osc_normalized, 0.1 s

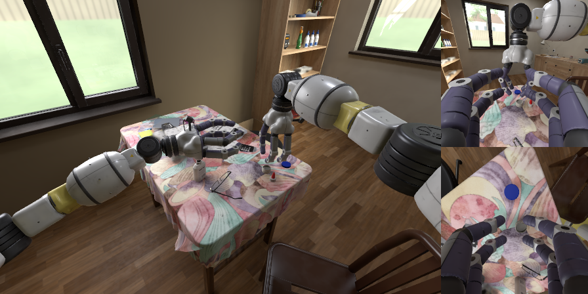R 950 -113 88, -1 3 -100, -96 -29 0, 44, tips 29 -35 235, 29 34 235, -29 34 234, -29 -34 235. L 871 67 227, 47 -88 0, -88 -47 0, 56, tips 29 41 235, 29 -41 235, -29 -41 235, -29 41 235. Camera 159 14 661, 81 12 -57, 15 -99 0

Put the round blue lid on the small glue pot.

[0.028, -0.111, -0.056, 0.003, -0.001, 0.162, 0.37, 0.000, 0.000, 0.000, 0.000, 0.000, 0.000, 0.000, 0.000, 0.000, 0.000, 0.000, 0.000, 0.000, 0.000, 0.000, 0.000, 0.000, 0.000, 0.45, 0.000, 0.000, 0.000, 0.000, 0.000, 0.000, 0.000, 0.000, 0.000, 0.000, 0.000, 0.000]
